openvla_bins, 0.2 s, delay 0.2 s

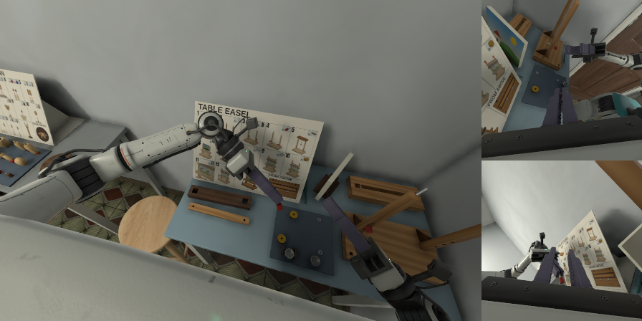R 213 104 437, -53 -78 32, 43 7 90, 29. L 98 100 497, 67 72 17, -5 27 -96, 5. Base. Head 14 53. Camera 1353, 0 -61 -80

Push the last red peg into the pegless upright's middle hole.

111 126 134 142 132 103 57 123 119 124 108 115 111 0 128 128 128 128 128
